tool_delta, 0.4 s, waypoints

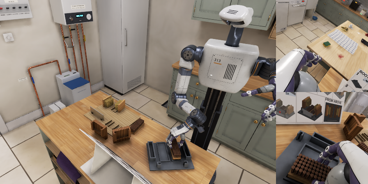R 247 798 682, -8 97 -23, -100 -9 -4, 36, tips 15 21 124, 24 71 125, 6 72 125, -10 43 56, -22 41 51. L 460 372 525, -82 57 -6, -18 -15 97, 96, tips 15 12 123, 21 -106 124, 4 -106 125, -13 -107 122, -28 -104 102. Base. Camera 867, 2 53 85, 100 -3 0

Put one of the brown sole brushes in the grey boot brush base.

R500499508500501500485t502525493i499487497m500488496r500500500l500500500 L500500500t500500500i500500500m500500500l500500500 B500500500
